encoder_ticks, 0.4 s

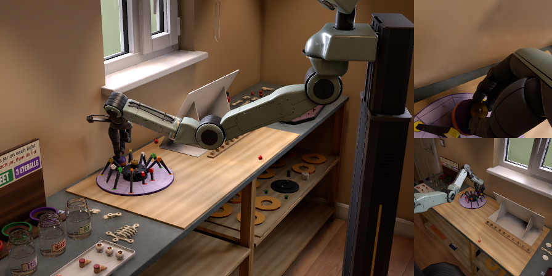R joints 3 57 53 -37 -100 70, 806 -162 94, 0 0 -100, 11 -99 0, 21, tips 19 36 148, 31 76 150, 7 74 150, -14 51 67. Torso joints 479. Base. Camera 281 1857 979, 9 -92 -37, -100 -10 1
2088,2693,2655,1628,908,2844,21,19,36,148,31,76,150,7,74,150,-14,51,67,479,0,0,2048

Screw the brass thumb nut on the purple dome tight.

2124,2590,2867,1751,998,2495,27,19,33,148,31,78,150,7,78,150,-14,51,67,479,0,0,2048
